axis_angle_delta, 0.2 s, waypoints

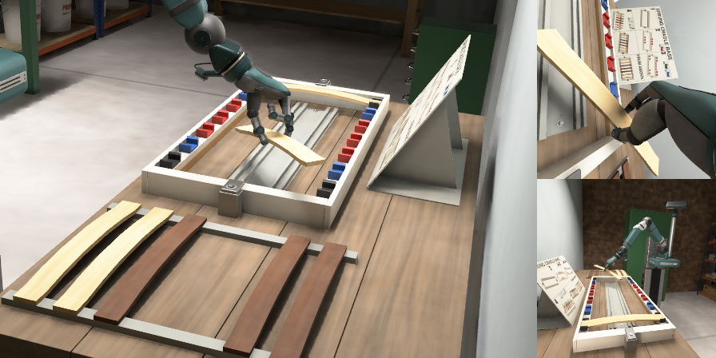R 187 -603 132, -28 -32 -91, 63 -77 7, 20, tips 15 23 124, 15 70 125, 6 45 63. Base. Camera -1162 -934 649, 89 22 -40, 27 -96 7

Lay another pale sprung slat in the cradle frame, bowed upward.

position: 6.1 0.6 0.6; rotation: -0.19 0.11 0.98 7.2; gripper: 0.5; thumb: 0.1 1.7 -0.3; index: 0.3 -1.6 -0.4; middle: 0.0 0.0 0.0
base: 0.0 0.0 0.0
